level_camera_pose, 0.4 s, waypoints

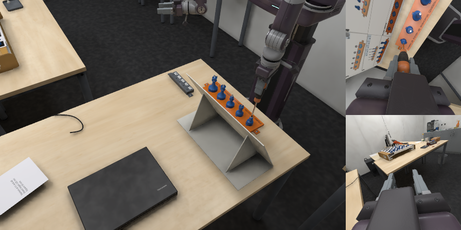R -65 688 1394, -99 9 9, 9 0 100, 50. L 354 713 781, 0 100 0, 66 -1 75, 29. Base. Camera 942, 0 75 67, 100 0 0
R484672598401509509509500600050 L589678445500600500566499575029 B500500500

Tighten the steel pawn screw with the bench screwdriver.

L589679445501600501592499540027
